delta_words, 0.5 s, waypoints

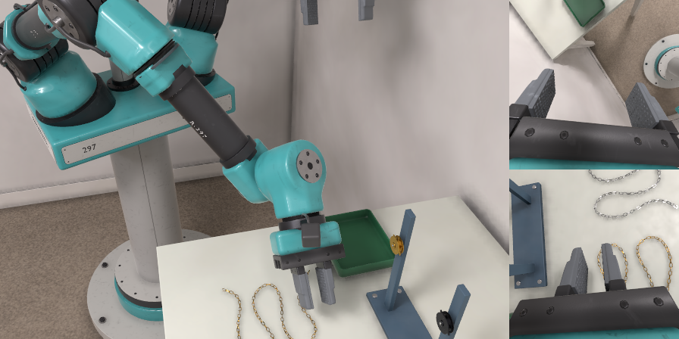R 82 599 467, 17 71 -68, -97 -1 -25, 22. L 138 325 853, 7 92 -38, -82 27 51, 94. Camera 1463, -1 61 79, 100 1 0

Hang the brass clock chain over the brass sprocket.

R right 2 down 45 near 6 tipaway 0
